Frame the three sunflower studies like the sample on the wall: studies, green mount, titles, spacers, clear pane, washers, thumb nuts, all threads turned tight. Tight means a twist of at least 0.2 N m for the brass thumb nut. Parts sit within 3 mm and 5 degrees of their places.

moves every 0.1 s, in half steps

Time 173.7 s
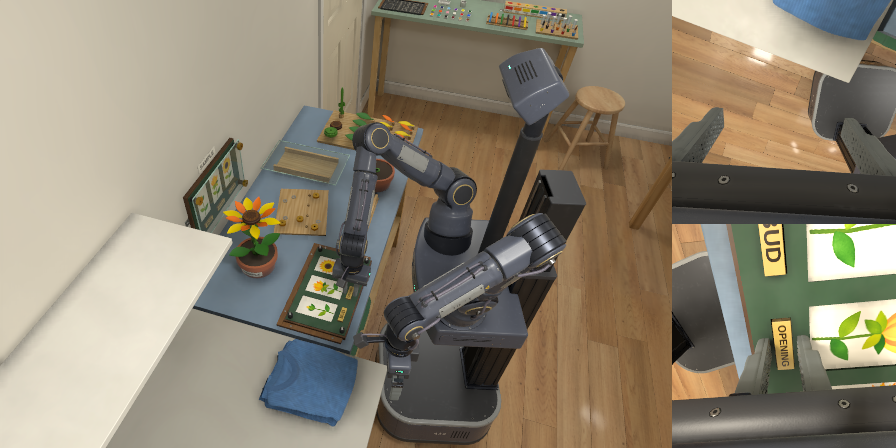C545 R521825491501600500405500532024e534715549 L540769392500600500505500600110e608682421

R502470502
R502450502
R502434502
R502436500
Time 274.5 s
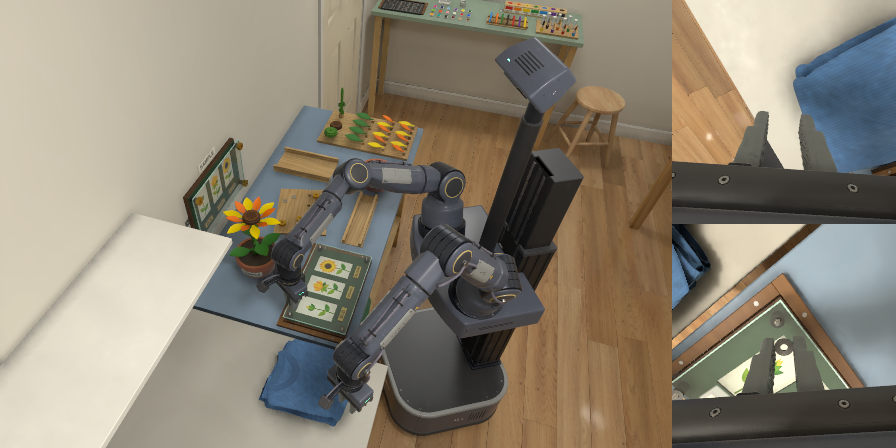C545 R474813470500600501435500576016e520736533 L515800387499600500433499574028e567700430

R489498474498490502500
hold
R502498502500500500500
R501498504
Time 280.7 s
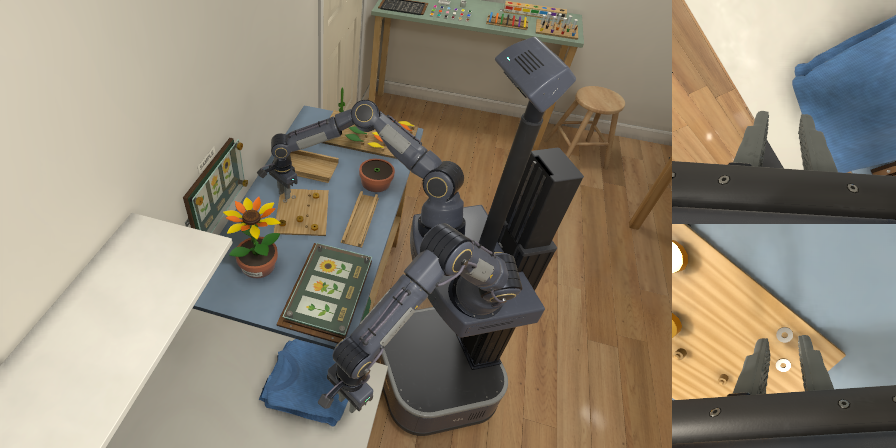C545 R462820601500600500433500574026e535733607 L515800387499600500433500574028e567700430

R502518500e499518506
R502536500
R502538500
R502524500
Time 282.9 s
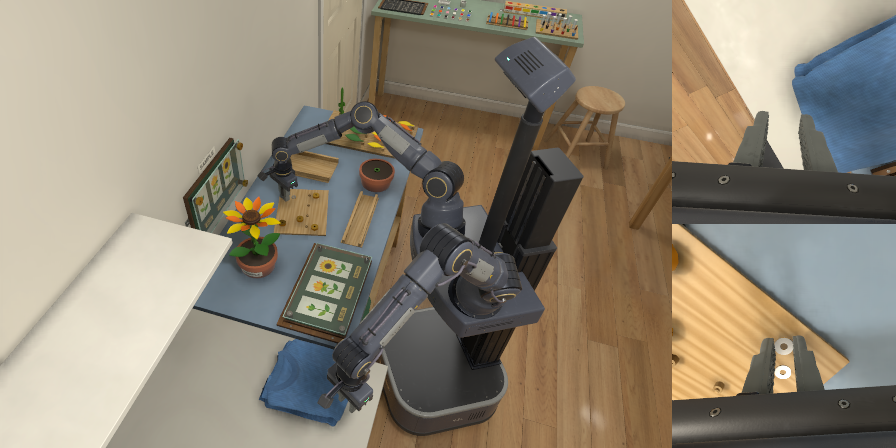C545 R462823601500600500433500574016e534735607 L515800387499600500433500574028e567701430

R521430478
R544446457
R562468435
R576486423e534448498
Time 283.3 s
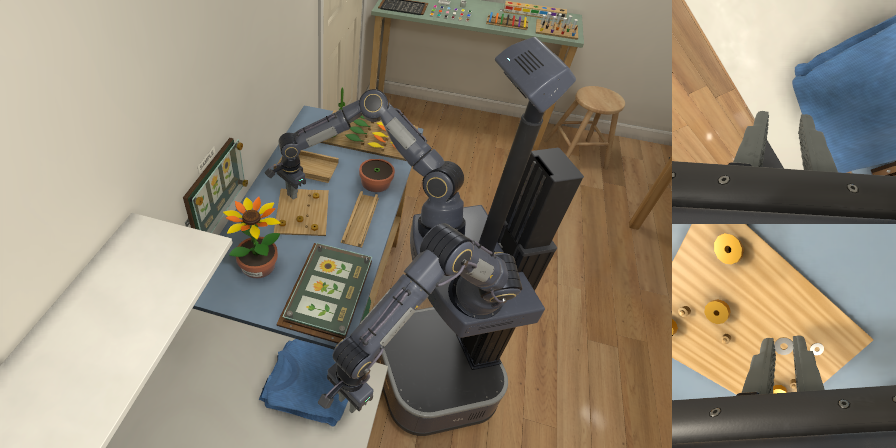C545 R471812591500600500433499574016e540723607 L515800387499600500433500574028e567701430

R576494421
R578500421
R576500425
R576498423
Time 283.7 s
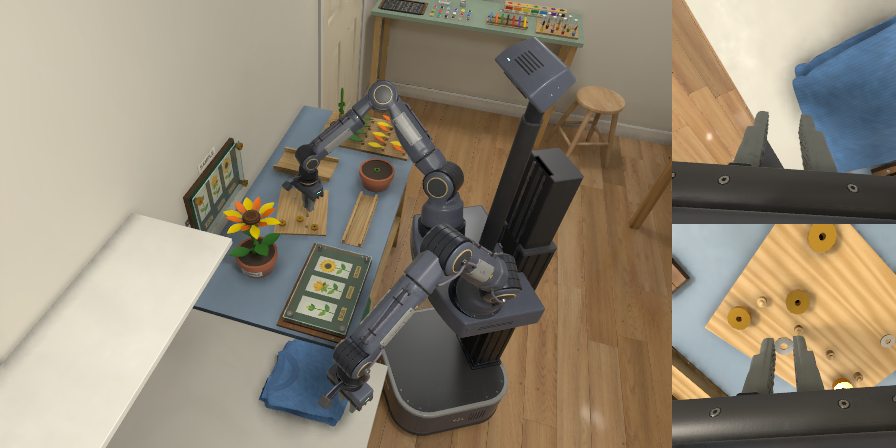C545 R487813574500600500433500574016e547713605 L515800387499600500433500574028e567701430

R576498423
R576498423e510474481
R576498423e506478481
R574498425e503478476
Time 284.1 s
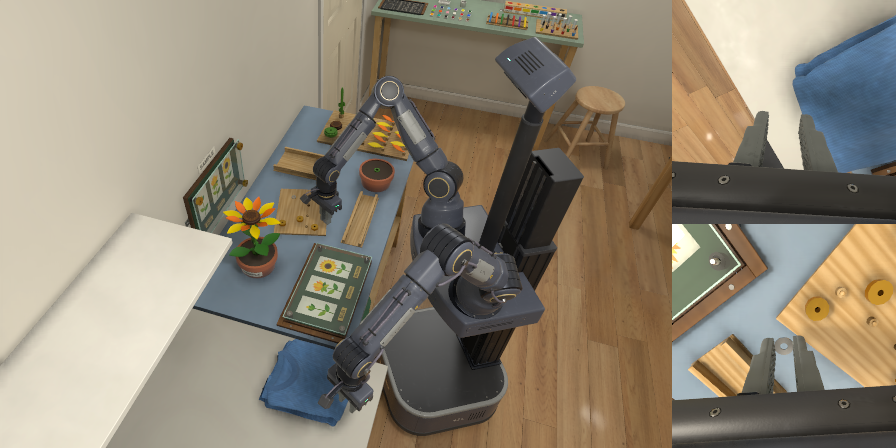C545 R503812558500600500433500574016e549707600 L515799387499600500433500574028e567701430

R576500423e499480472
R576498423e496482469
R576498421e492486467
R576498425
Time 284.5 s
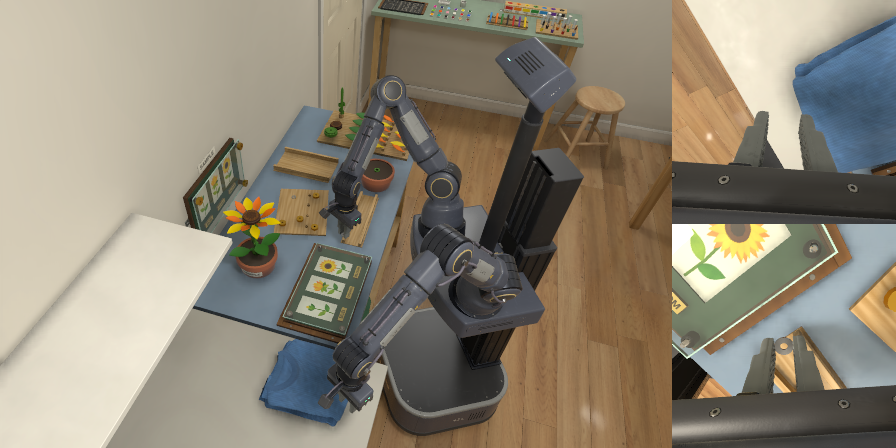C545 R518812542500600500433500574016e549702593 L515800387499600500433500574028e567701430

R576500425
R572500426
R567500432
R553498448
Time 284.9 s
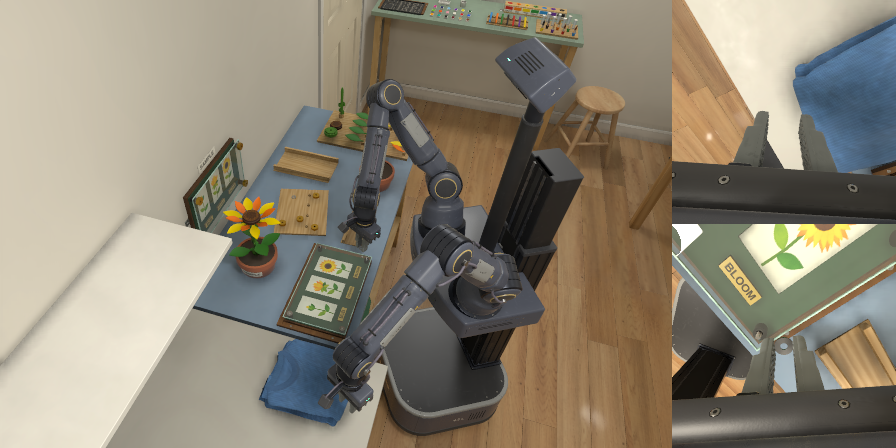C545 R532812527500600500433499574016e546700584 L515800387499600500433500574028e567701430

R539498463
R521500480
hold
hold
hold
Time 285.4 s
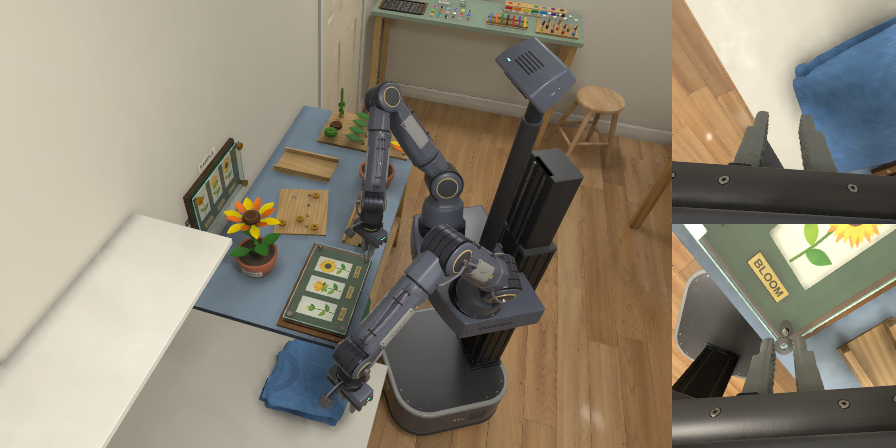C545 R536812523500600500433500574016e544700580 L515800387499600500433499574028e567701430

hold
hold
R501500504
hold
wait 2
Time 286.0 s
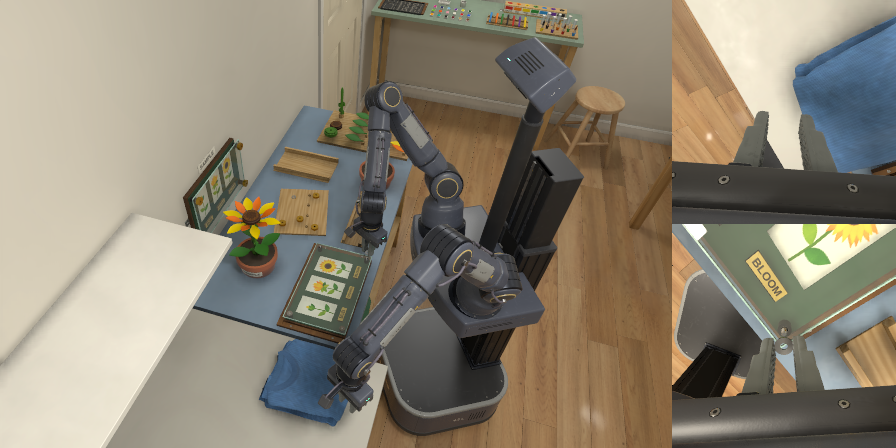C545 R536813524500600500433500574016e544700580 L515800387499600500433499574028e567701430

R500508502
R502518502
R502522500e478516495
R502522500
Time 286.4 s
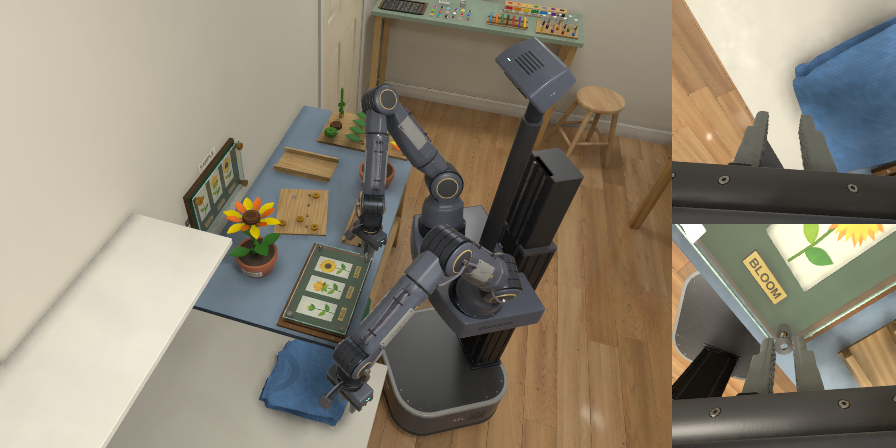C545 R536816524500600500433500574016e542702579 L515800387499600500433499574028e567701430

R502520500
R502518500
R502512500
R502510502500500500510
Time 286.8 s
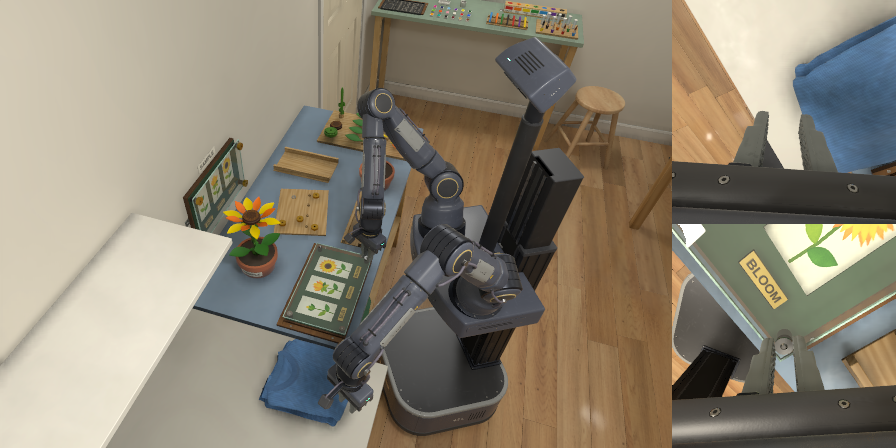C545 R536820524500600500433500574016e539704578 L515800387499600500433499574028e567701430

R502506502
hold
hold
hold
hold
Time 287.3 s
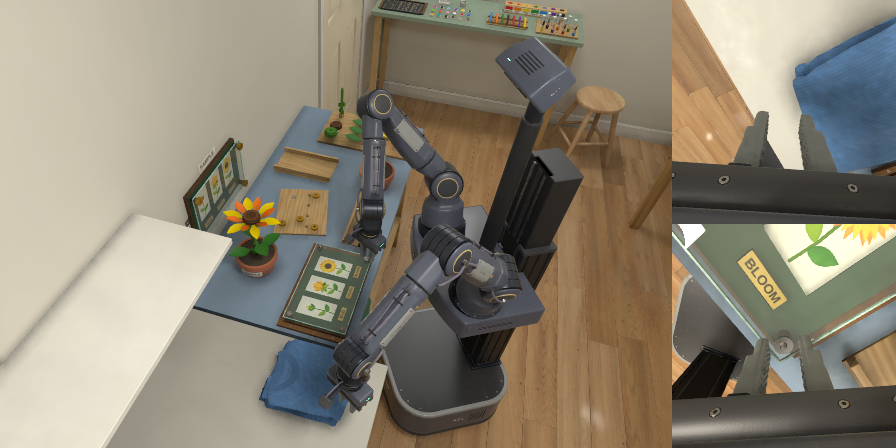C545 R536820524500600500433500574026e538705577 L515800387499600500433499574028e567701430

R497480506
R488462517
R469464540
R449478566
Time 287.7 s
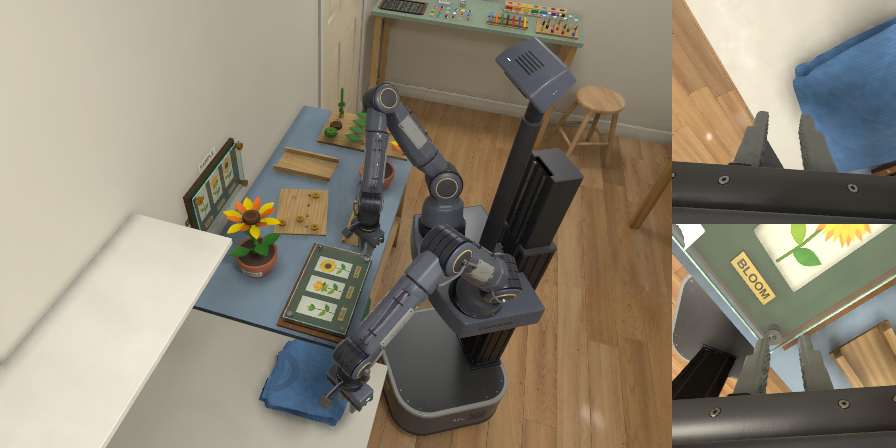C545 R533815527500600500433500574026e544701582 L515800387499600500433499574028e567701430

R435490583
R433498586e525508556
R435500585e518512549
R435500585e515514542
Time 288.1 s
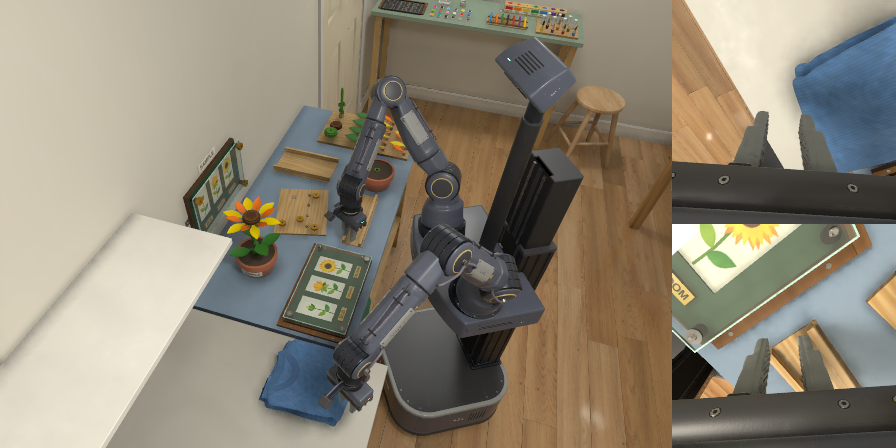C545 R519814545500600500433500574026e550702594 L515800387499600500433499574028e567701430

R433500584e511514538
R433500584e506518533
R433500586e502520531
R433500586e498524530
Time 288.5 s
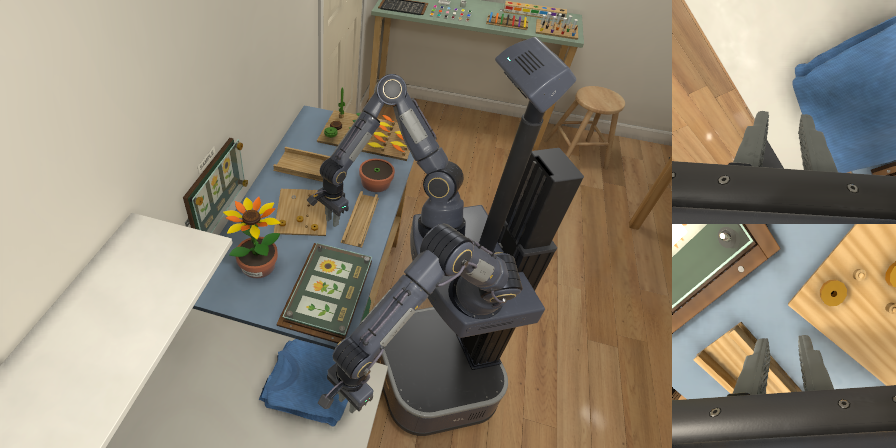C545 R507814560500600500433501574026e552706601 L515800387499600500433499574028e567701430

R433500584e494528530
R433500584e491532527
R435500583
R433500584
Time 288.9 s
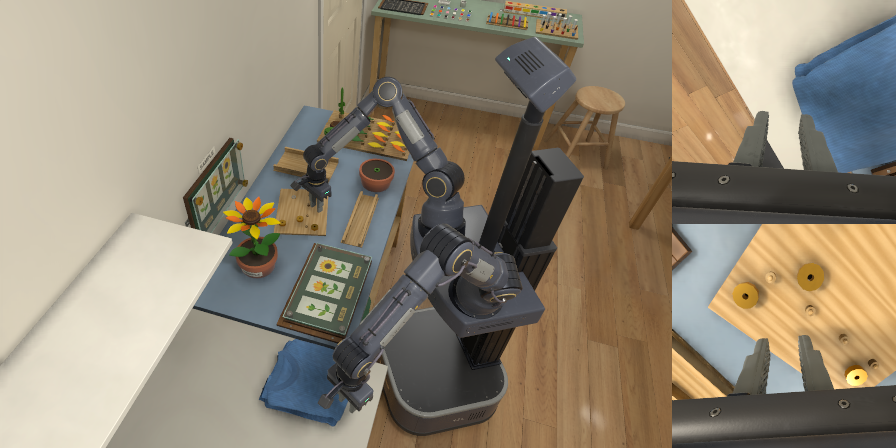C545 R491815580501600500433501574026e550712607 L515800387499600500433499574028e567701430

R433500584
R433500584
R437506583
R442512575
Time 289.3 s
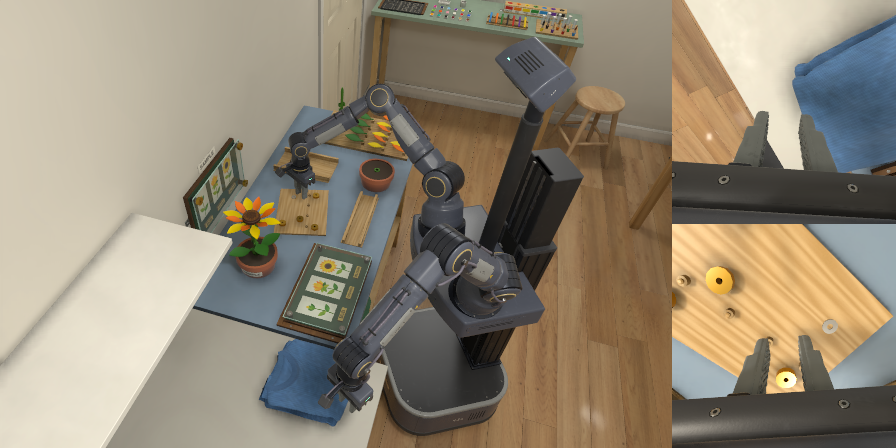C545 R478815596501600500433501574026e545721610 L515800387499600500433500574028e567700430

R457520555
R473526535e481542508
R490518515
hold
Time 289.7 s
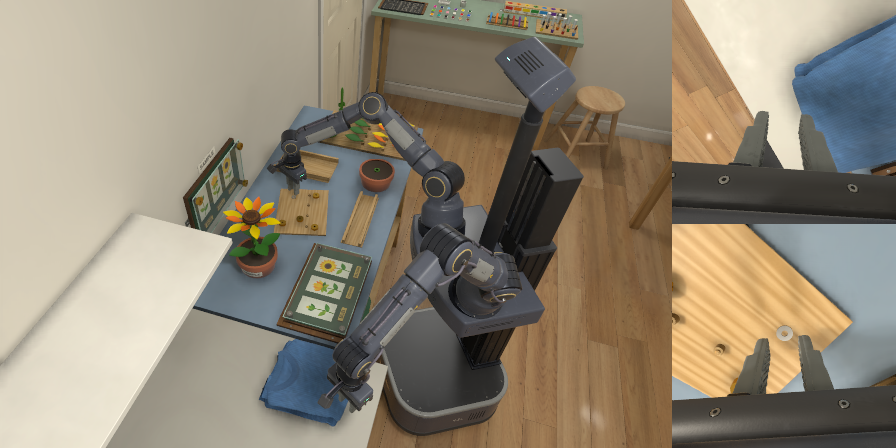C545 R470820607501600500433501574026e541729612 L515800387499600500433500574028e567700430

hold
hold
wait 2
R502496496
hold
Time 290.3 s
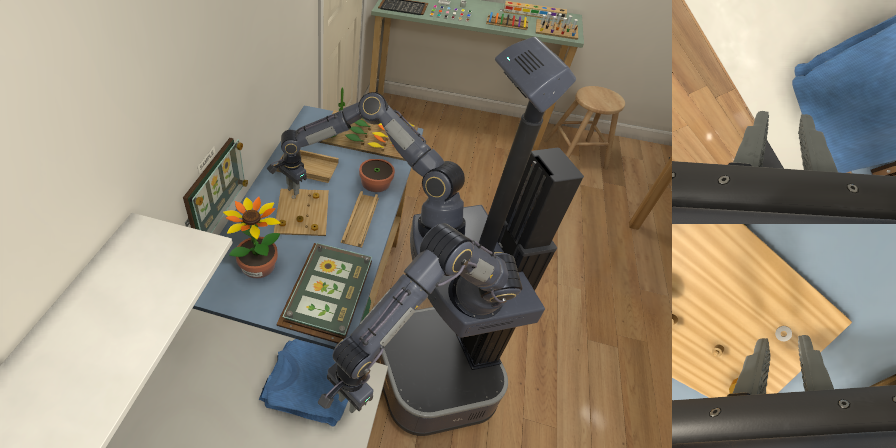C545 R470820607500600500433500574026e541729612 L515800387499600500433500574028e567700430

hold
hold
R500520500
R500538500
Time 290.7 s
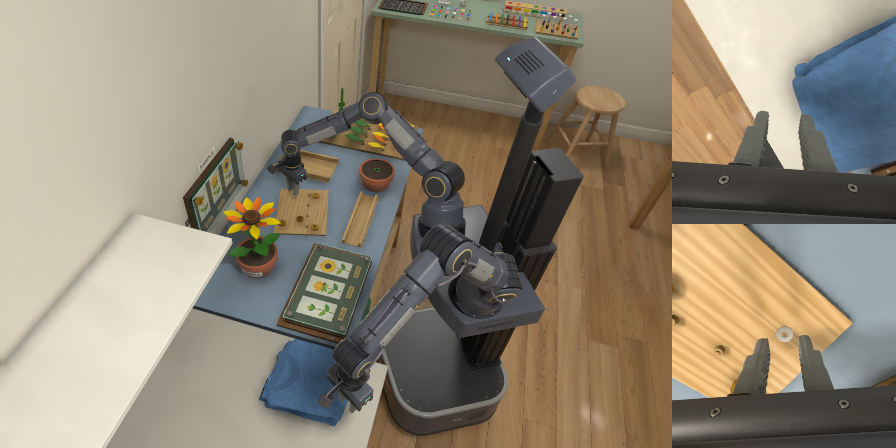C545 R470821607500600500433500574026e541730612 L515800387499600500433500574028e567700430

R502540500
R502524500
R502512500
hold
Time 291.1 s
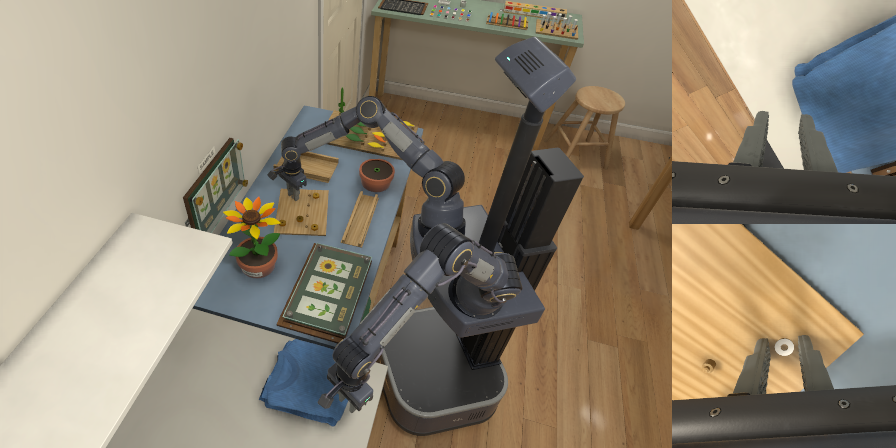C545 R470827607500600500433500574026e539733612 L515799387499600500433500574028e567700430

hold
R502500500500500500494
hold
hold
R502500500500500500494
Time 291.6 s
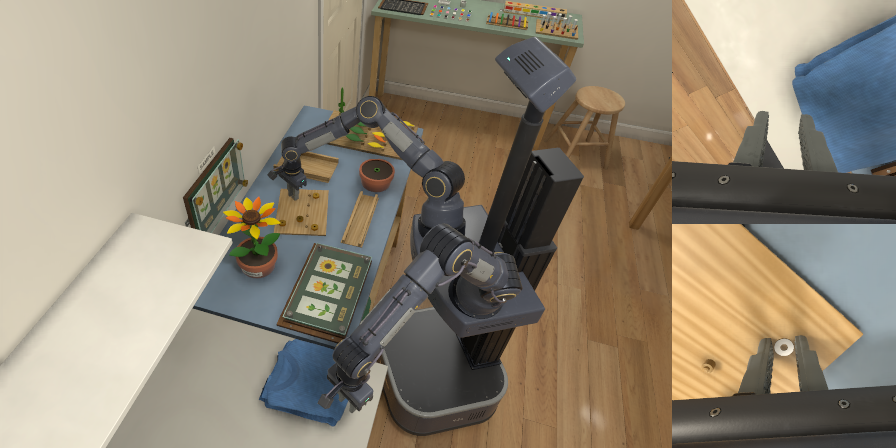C545 R470827607500600500433500574020e539733612 L515800387499600500433500574028e567701430

hold
R502500500500500500494
hold
hold
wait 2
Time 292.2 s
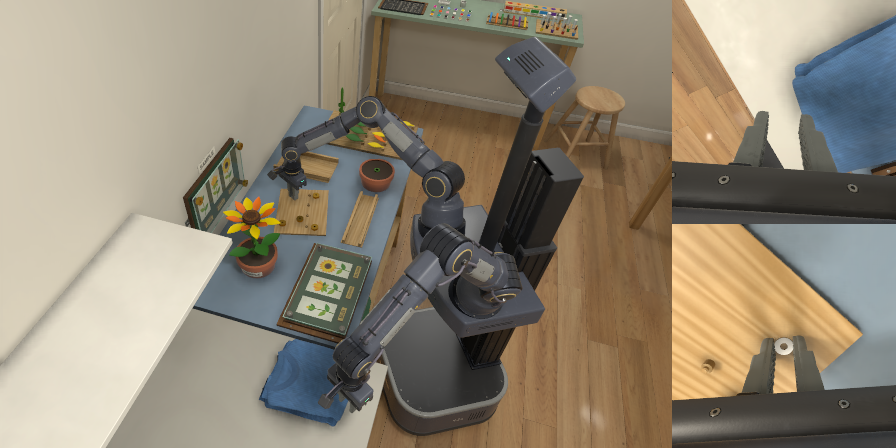C545 R470827607500600500433500574016e539733612 L515800387499600500433500574028e567701430

R502480498
R504458497
R505434489
R513430473
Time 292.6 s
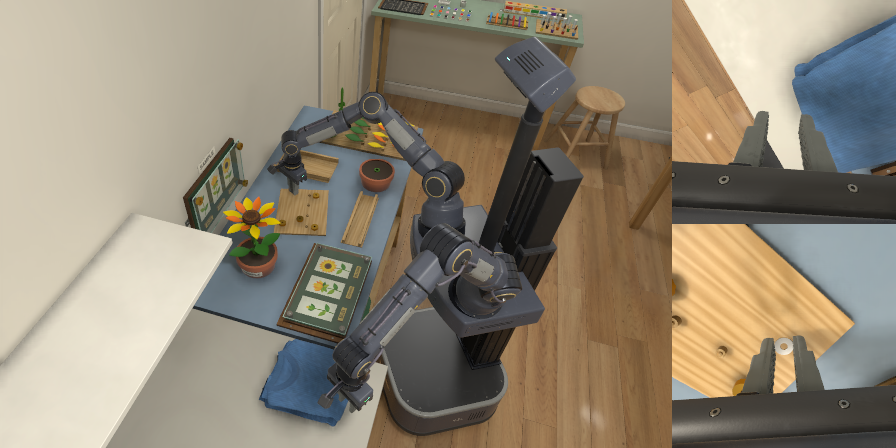C545 R470818605500600500433500574016e541728611 L515799387499600500433500574028e567700430

R523446442e518458488
R535470416
R538488402
R539494398
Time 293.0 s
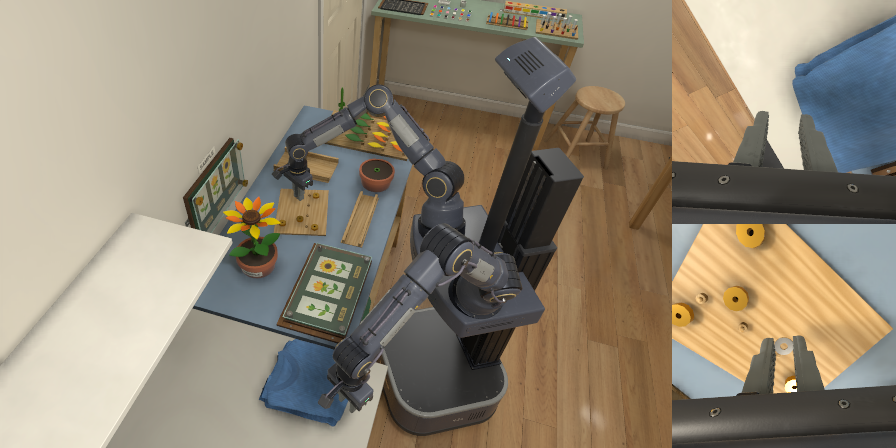C545 R477812588500600500433500574016e544719608 L515800387499600500433500574028e567701430

R541498396
R541500400e493482475
R541500400e491486475
R541498398e488486468
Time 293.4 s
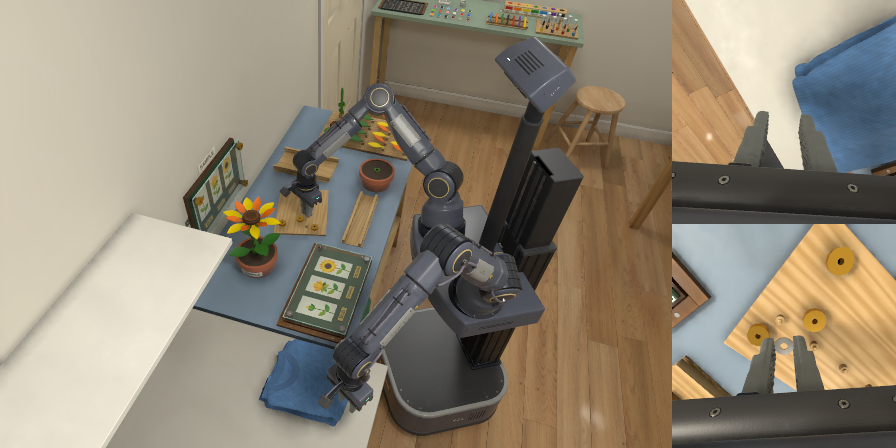C545 R485812567500600500433500574016e543714602 L515800387499600500433500574028e567701430

R541498400e484486464
R541498398e481490461
R538498404e479494461
R535498410e479496461
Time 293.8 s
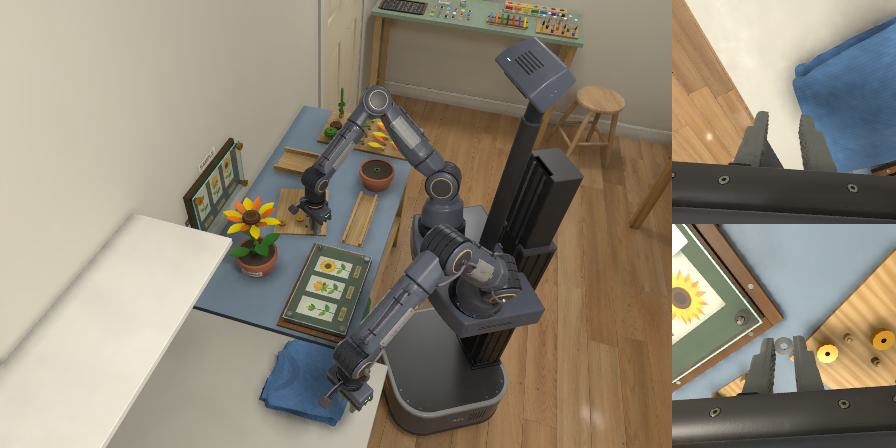C545 R493812546500600500433500574016e540711594 L515800387499600500433500574028e567701430

R529498431
R520500452
R511500475
hold
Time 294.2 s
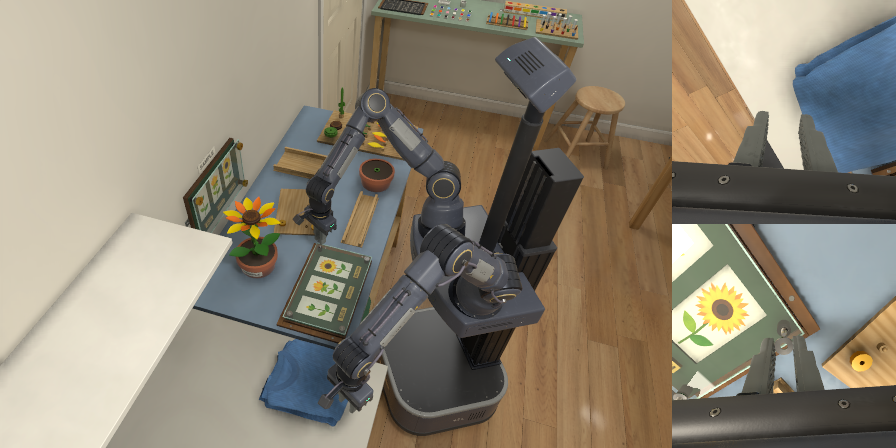C545 R496812537500600500433500574016e537711588 L515800387499600500433499574028e567701430

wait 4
R502500502
hold
hold
hold
R502508500
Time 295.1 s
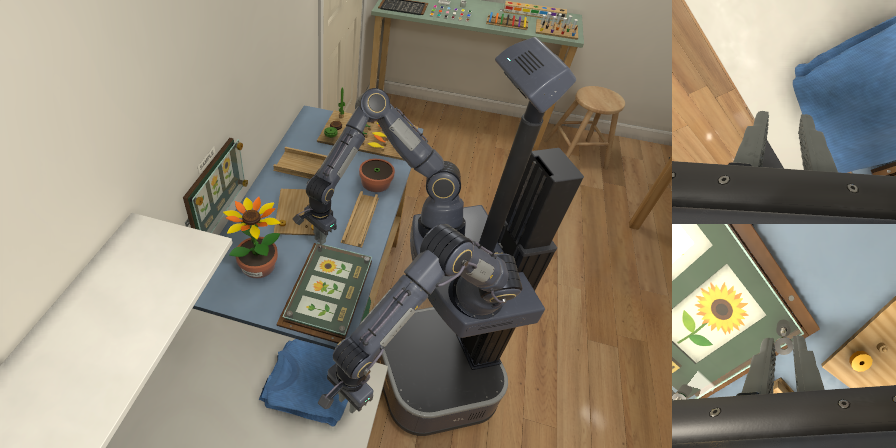C545 R496813537500600500433500574016e537711588 L515800387499600500433499574028e567701430

R502518500
R502524500
R502522500
R502518500
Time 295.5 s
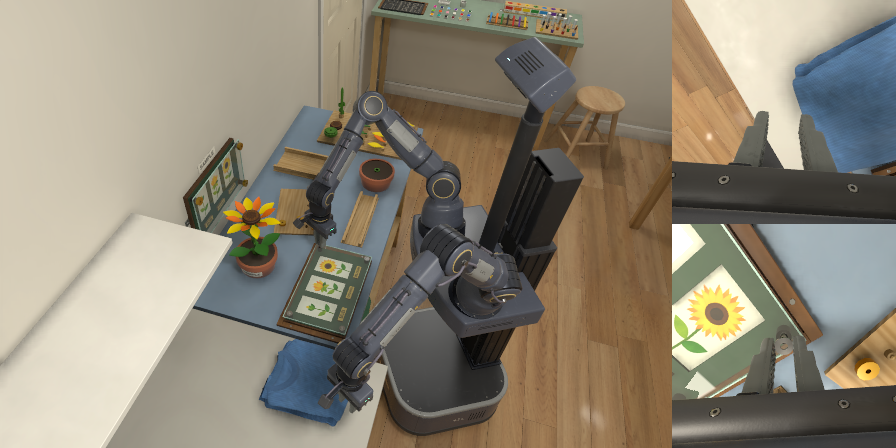C545 R496818537500600500433500574016e535713588 L515800387499600500433499574028e567701430

R502516500
R500514500
R502510500500500500510
R502504500
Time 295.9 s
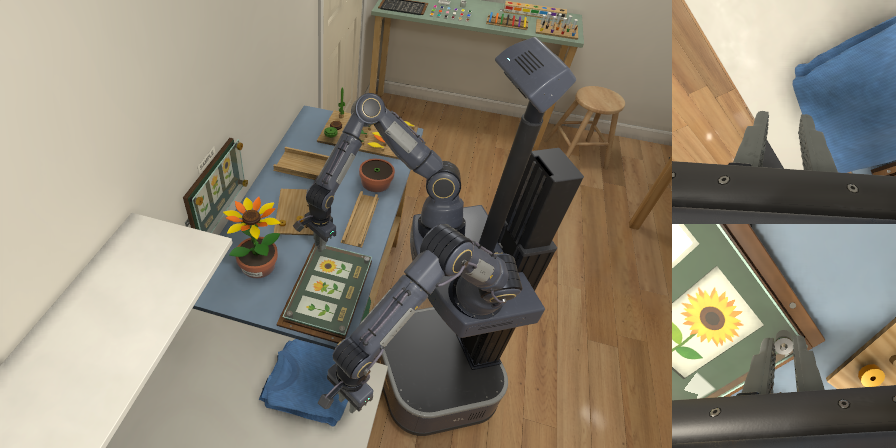C545 R496820537500600500433500574016e534714587 L515800387499600500433499574028e567701430

hold
hold
hold
hold
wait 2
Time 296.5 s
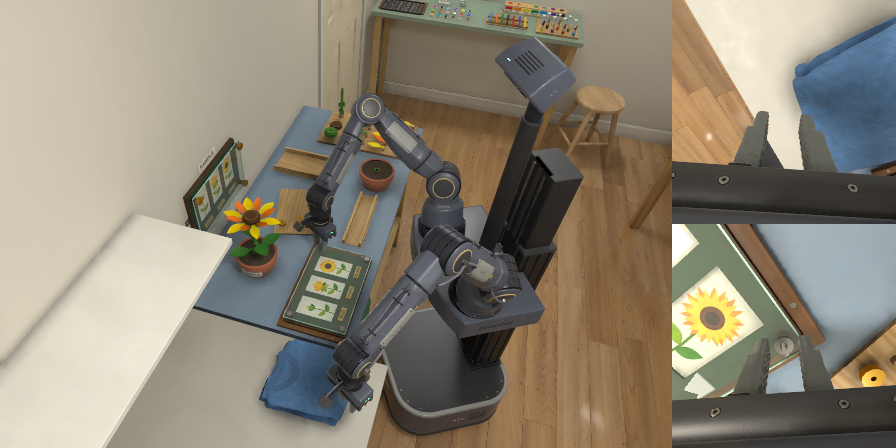C545 R496820537500600500433500574026e534715587 L515800387499600500433499574028e567701430

R501478508500492500500 L502498500500482500500
R498460518500480500510 L502498500500462500500
R493464539500454502500 L502498502500442500500
R489482559500430500500e522508549 L502500502500428500500e479508524
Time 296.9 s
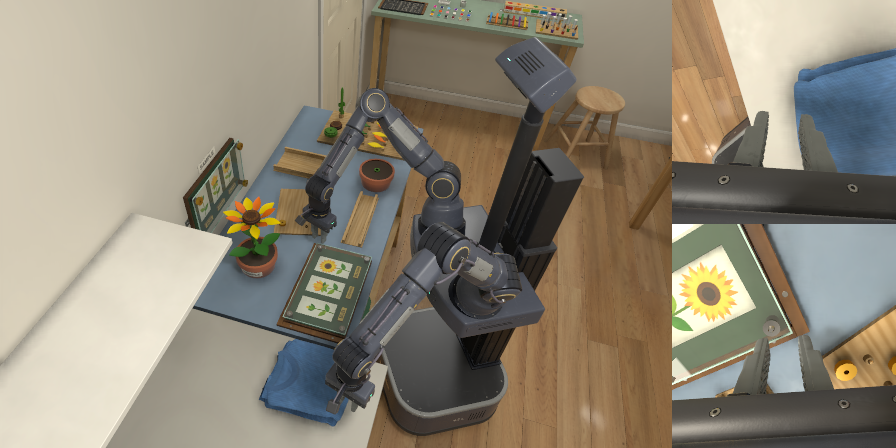C545 R495814542500600500418500557033e537712591 L515800387499600500413500550028e566701432

R489494571500416500500e521518557 L502500502500420500500
R487500573500414500500e520520553 L502498502500416500500
R489502573500414500500e520520549 L502498500500414500500
R490506567500418500500e517522542 L502500498500416500500
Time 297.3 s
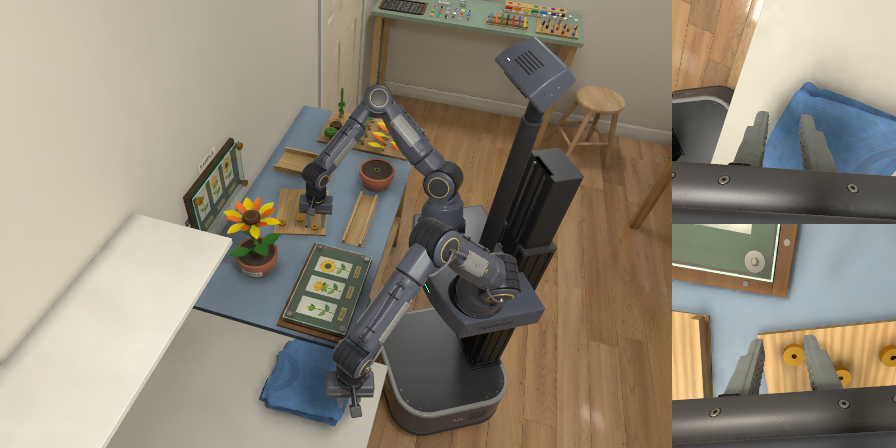C545 R492814556500600500400500507036e542716602 L515800387500600500400500499028e562702437

R491512555500430500500e512522534 L502498500500414500500
R493514539500450502500e505520523 L502498500500414500500
R498508520500474502500e501512512 L502498500500416502500
L502500498500414502500
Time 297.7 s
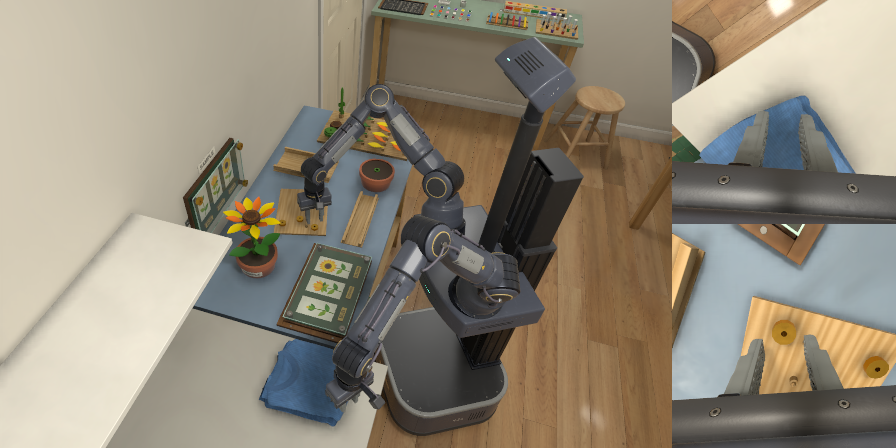C545 R491817565500600499405500470036e544719608 L515800387500600500419500441028e558705442

L502500500500416500500
R502500498 L502500500500416500500
L502498500500418500500
L502498500500424500500
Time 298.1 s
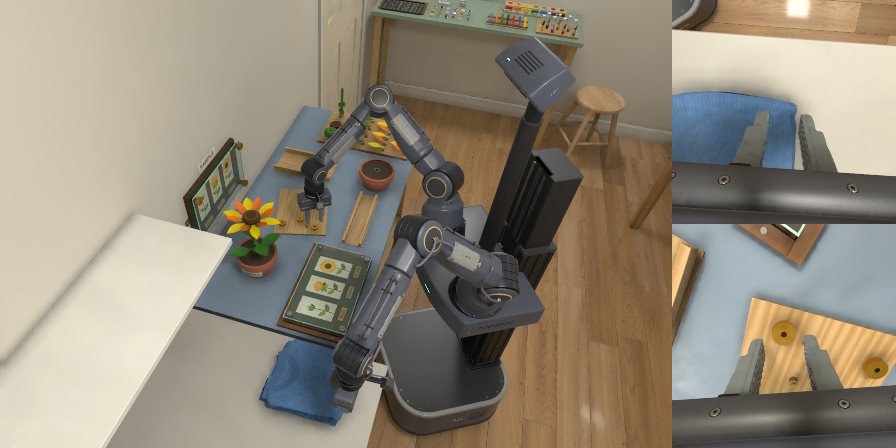C545 R491817564500600499405499469036e544719608 L515799387500600500473500404028e555707446

L502500500500440500500
L502500500500458500500
L502498498500478500500
hold
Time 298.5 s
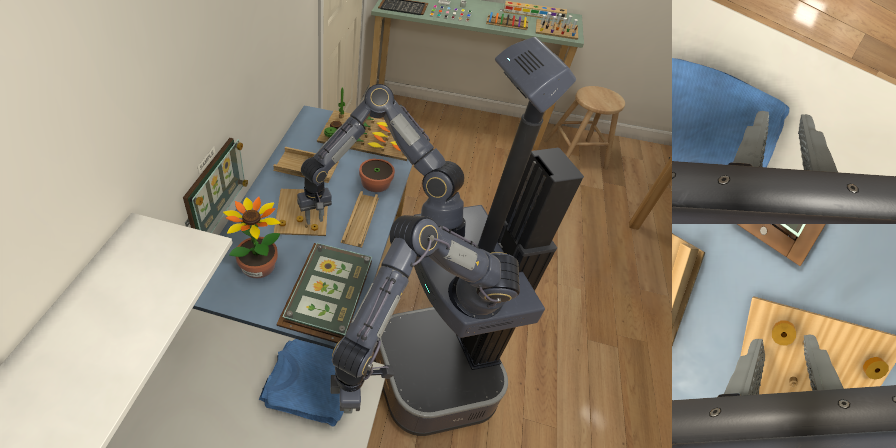C545 R491817564500600499405500469036e544719608 L515800387500600500500500400028e553709448

hold
L502500500
R502502500
R502522500
R502542500
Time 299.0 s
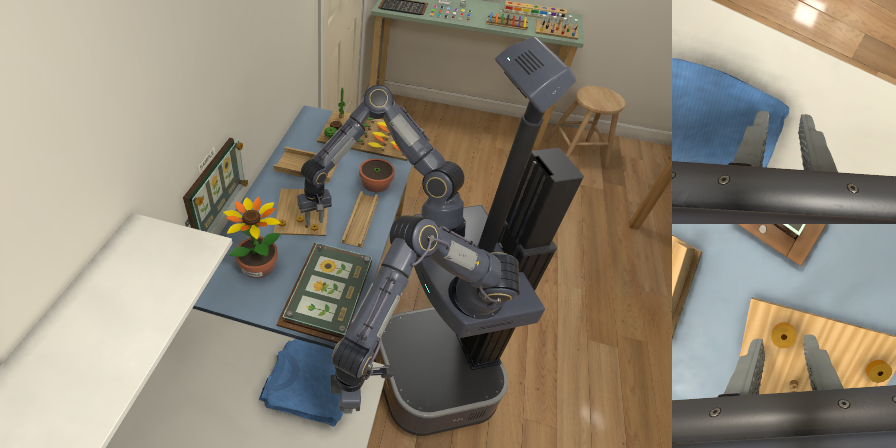C545 R491820565500600500405500469036e543720608 L515800387500600500500500400028e553709448

R500546500
R500534500
R502518500502500500500
hold
